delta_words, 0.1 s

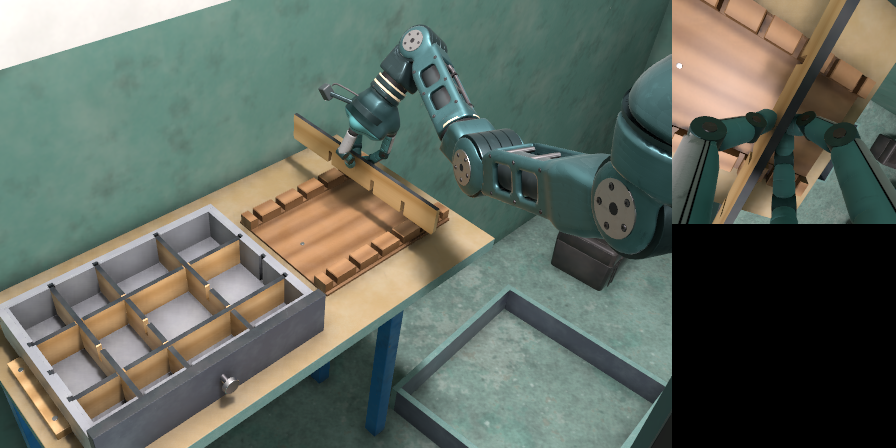R 78 774 1084, -17 97 19, 74 0 67, 2, tips 0 -15 151, 5 3 151, -6 3 150. Base. Camera 895, 3 65 76, 100 -5 0

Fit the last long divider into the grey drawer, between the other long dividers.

R left 4 up 7 away 1 tipaway 1 ccw 3 tipright 1 open 25t500526484i471483472m528483474 B500500500
